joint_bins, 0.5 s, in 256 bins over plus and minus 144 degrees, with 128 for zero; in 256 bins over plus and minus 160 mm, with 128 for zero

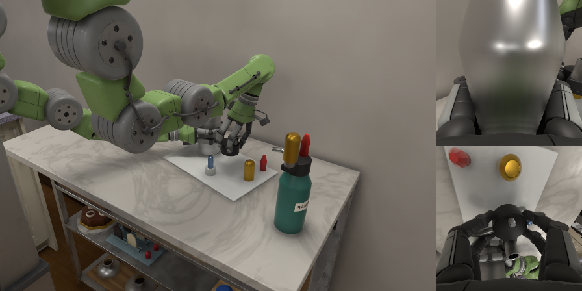R joints 6 14 60 25 133 146 -58, 547 -196 1020, -21 21 -95, -97 2 22, 45, tips 19 -31 146, 18 30 146, -18 30 146, -18 -30 146. L joints -17 -4 50 19 138 -44 -31, 636 -101 1010, 69 -73 0, -73 -69 0, 30, tips 18 28 145, 18 -19 142, -18 -19 142, -18 19 142. Torso joints 842. Base. Camera -293 -674 1556, 74 46 -49, 54 -84 2

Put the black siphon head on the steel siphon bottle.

122 138 138 113 118 138 119 61 128 128 128 128 128 128 128 128 128 128 128 128 128 128 128 128 128 128 128 31 128 128 127 128 127 128 128 128 128 128 128 129 128 128 128 128
